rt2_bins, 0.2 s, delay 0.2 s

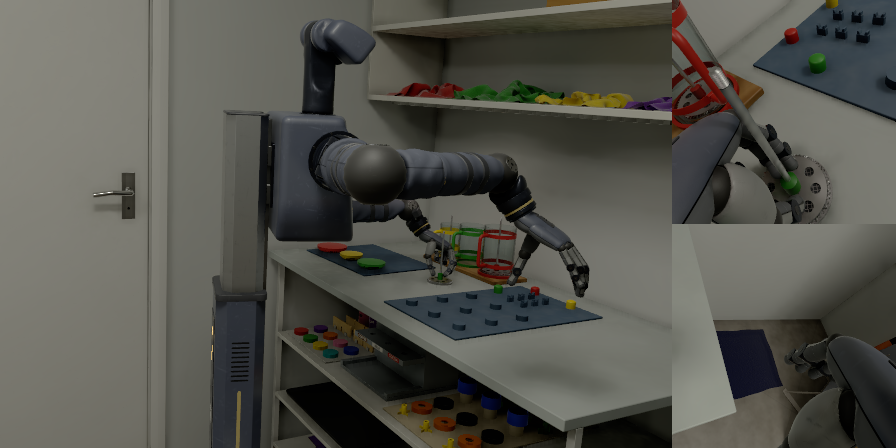R 399 -439 241, 0 0 -100, 87 -50 0, 96, tips 15 -12 123, 21 106 124, 4 106 125, -13 107 122, -28 104 102. L 543 427 31, -9 -32 -94, -97 26 0, 22, tips 15 -29 123, 23 -65 124, 6 -67 124, -10 -42 58, -22 -41 53. Base. Camera -263 -1557 565, 23 96 -19, 97 -22 5

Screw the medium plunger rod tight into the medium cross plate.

0 128 128 128 128 128 128 0 128 128 128 128 128 128 128 128 128 128 128 128 128 128 128 128 128 128 128 129 198 177 128 128 128 128 128 128 128 128 128 128 128 129 128 129 129 128 128 128
